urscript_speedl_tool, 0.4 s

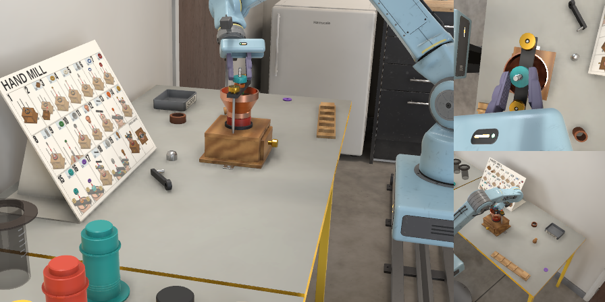R 21 353 1471, 6 75 -66, -100 0 -9, 30. Base. Camera 1312, 1 35 94, 100 -2 0

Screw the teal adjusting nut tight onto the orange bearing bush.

speedl(in_tool([-0.010, -0.003, -0.008, -0.48, -0.01, 0.54]), a=5)
rq_move(254)
set_base([0.000, 0.000, 0.000])
